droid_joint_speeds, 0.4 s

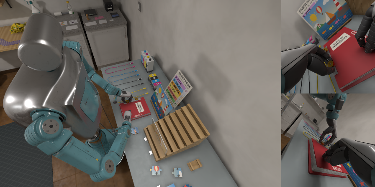R joints 41 27 -96 84 12 8 28, 322 54 36, 12 50 -86, 19 84 51, 0, tips 15 48 122, 24 52 126, 7 52 126. L joints -7 28 -40 119 -19 -78 68, 313 184 45, 0 0 -100, -95 -31 0, 21, tips 16 -31 125, 24 -67 126, 7 -66 126. Torso joints 475. Base. Camera 362 -462 1020, 6 59 -80, 100 -8 1

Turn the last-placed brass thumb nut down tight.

[0.00, 0.00, 0.00, 0.00, 0.00, 0.00, 0.00, 1.00, 0.000, 0.000, 0.000, 0.000, 0.000, 0.000, 0.000, 0.000, 0.000, 0.00, 0.03, -0.01, 0.01, 0.02, 0.05, -0.03, 0.99, 0.007, -0.073, -0.030, -0.006, 0.044, -0.016, -0.002, 0.040, -0.016, 0.000, 0.000, 0.000, 0.000]
